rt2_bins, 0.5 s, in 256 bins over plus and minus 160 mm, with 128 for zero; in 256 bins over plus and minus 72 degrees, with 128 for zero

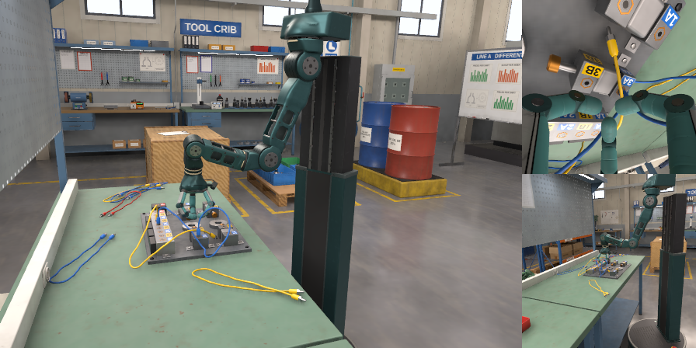R 452 -147 946, 25 35 -90, 48 76 43, 18, tips 0 -18 136, 15 8 136, -15 9 136. Base. Camera 1268 820 1414, -74 -63 -24, -65 76 2

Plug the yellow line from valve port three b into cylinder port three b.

0 139 146 117 99 136 111 213 128 128 128 128 128 128 128 128 128 128 128 128
